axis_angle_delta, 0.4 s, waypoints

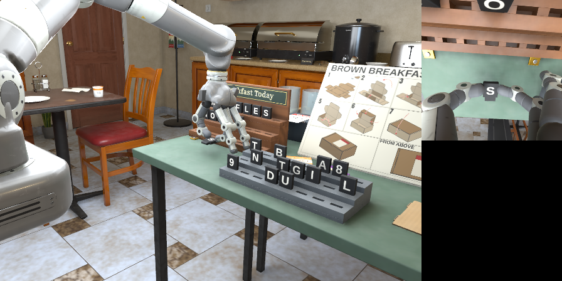R 677 69 42, -6 1 -100, -6 -100 0, 24, tips 0 -27 158, 30 106 171, 0 21 160, -30 106 171. Base. Camera -73 -571 340, 72 63 -29, 66 -75 1

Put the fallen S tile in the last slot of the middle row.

position: 1.7 -2.2 7.1; rotation: -0.08 -1.00 -0.01 26.0; gripper: 0.9; thumb: 0.0 0.2 -0.1; index: 0.0 0.0 0.0; middle: 0.0 -0.4 -0.1; ring: 0.0 0.0 0.0
